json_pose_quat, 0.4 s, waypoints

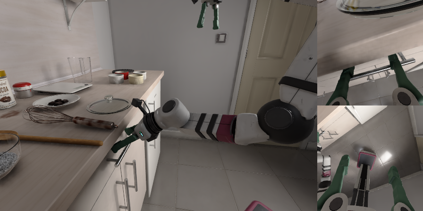R 525 45 444, 0 0 -100, 0 -100 0, 100. L 455 530 62, 63 54 -56, 65 -76 0, 88. Camera 30 686 356, 75 -55 -37, -59 -81 0
{"right": {"position": [0.525, 0.045, 0.444], "rotation": [0.000, -1.000, 0.000, 0.000], "gripper": 0.100}, "left": {"position": [0.455, 0.530, 0.062], "rotation": [0.163, -0.829, -0.304, -0.439], "gripper": 0.088}}

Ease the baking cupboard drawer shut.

{"left": {"position": [0.451, 0.526, 0.064], "rotation": [0.163, -0.829, -0.303, -0.440]}}
